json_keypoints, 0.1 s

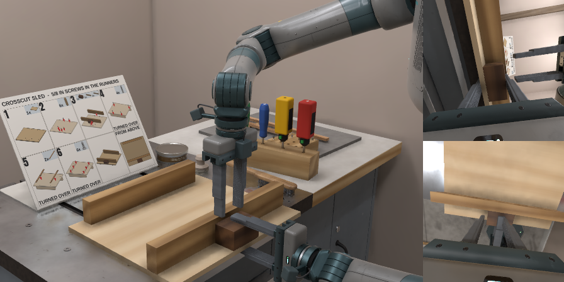R 475 -15 103, 0 0 -100, -50 -87 0, 53. L 458 -36 30, 87 -50 0, 0 0 100, 60. Base. Camera 310 1064 624, 18 -93 -32, -98 -19 1
{"right": {"points": [474.6, -15.1, 223.2, 493.2, 16.5, 103.3, 457.0, -46.4, 103.1]}, "left": {"points": [354.5, 24.3, 30.0, 458.4, -35.8, 69.8, 458.4, -35.8, -9.9]}, "base": [0.0, 0.0, 0.000]}

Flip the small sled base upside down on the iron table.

{"right": {"points": [468.3, -58.7, 270.5, 490.2, -20.5, 150.5, 446.1, -97.1, 150.6]}, "left": {"points": [354.6, 24.6, 31.1, 458.4, -35.7, 51.1, 458.4, -35.8, 11.0]}}
